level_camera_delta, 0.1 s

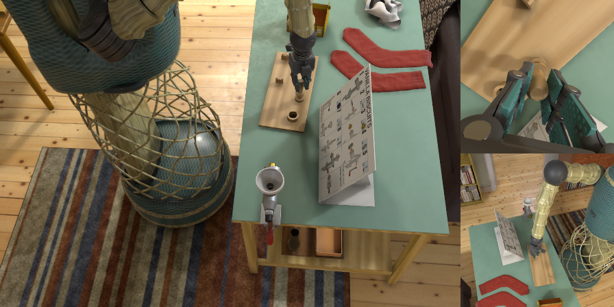R 134 1381 1099, 0 100 -1, 97 0 24, 22. Base. Camera 1489, -8 86 51, 100 9 0

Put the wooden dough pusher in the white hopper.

R500493500500500500479 B500500500
